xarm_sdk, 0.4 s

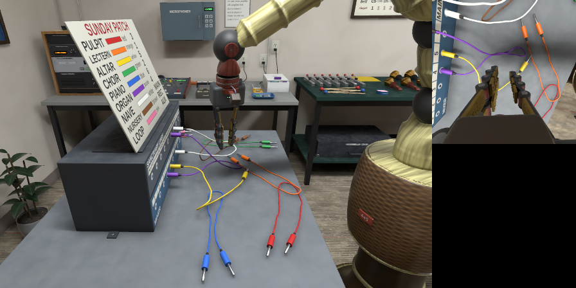R 636 -182 146, -1 -11 -99, -100 4 1, 23. Base. Camera 894 553 494, -27 -87 -42, -95 30 -1
arm.set_servo_cartesian([636.2, -182.2, 146.0, 179.7, -6.5, -92.2])
arm.set_gripper_position(147)
base.move(0.0, 0.0, 0.0)

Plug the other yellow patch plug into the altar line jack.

arm.set_servo_cartesian([584.7, -166.7, 84.9, 179.5, -5.2, -121.2])
base.move(0.1, 0.0, 0.0)
